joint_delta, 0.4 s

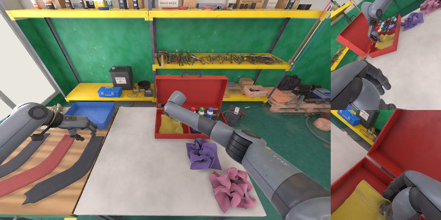R joints 59 20 -60 60 37 -63 54, 715 -43 876, -13 0 -99, 99 -1 -13, 0, tips 18 44 120, 24 58 124, 6 53 123, -14 43 56. L joints -2 66 7 112 92 -73 -39, 486 373 975, 0 1 -100, -56 83 1, 28, tips 17 -24 123, 26 -69 124, 6 -69 124, -13 -40 66. Torso joints 700. Base. Head 0 42. Camera 134 0 1462, 74 0 -67, 0 -100 0

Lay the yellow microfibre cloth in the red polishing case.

R511468489421497553485500t503525487i499484493m500486492r500500500 L500500500500500500500499t500500500i500500500m500500500r500500500 B500500500 E499500
